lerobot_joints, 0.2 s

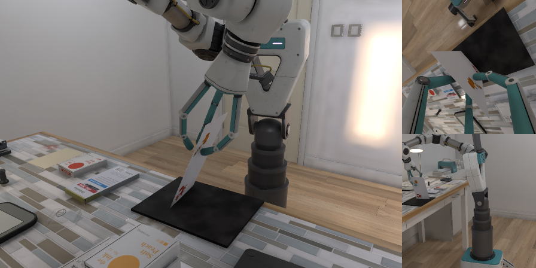R joints 123 5 -114 79 -67 101 -136, 513 -1 944, -7 -43 -90, 93 30 -22, 19, tips 0 -16 199, 14 8 199, -14 8 199. Torso joints 245. Base. Camera 1022 288 1168, -83 -46 -32, -48 88 -2
{"j1.pos": 123.2, "j2.pos": 4.8, "j3.pos": -113.8, "j4.pos": 78.7, "j5.pos": -67.4, "j6.pos": 100.9, "j7.pos": -135.6, "grip.pos": 11, "thumb_x.pos": 0.0, "thumb_y.pos": -15.8, "thumb_z.pos": 199.4, "index_x.pos": 13.7, "index_y.pos": 7.5, "index_z.pos": 199.3, "middle_x.pos": -13.8, "middle_y.pos": 8.1, "middle_z.pos": 199.2, "t1.pos": 245.1, "forward.pos": 0.0, "left.pos": 0.0, "turn_left.pos": 0.0}

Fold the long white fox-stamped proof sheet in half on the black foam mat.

{"j1.pos": 123.7, "j2.pos": 4.8, "j3.pos": -113.4, "j4.pos": 80.8, "j5.pos": -68.4, "j6.pos": 100.8, "j7.pos": -137.5, "grip.pos": 11, "thumb_x.pos": 0.0, "thumb_y.pos": -15.9, "thumb_z.pos": 199.5, "index_x.pos": 13.9, "index_y.pos": 7.7, "index_z.pos": 199.7, "middle_x.pos": -13.5, "middle_y.pos": 8.0, "middle_z.pos": 199.1, "t1.pos": 245.1, "forward.pos": 0.0, "left.pos": -0.1, "turn_left.pos": 0.0}
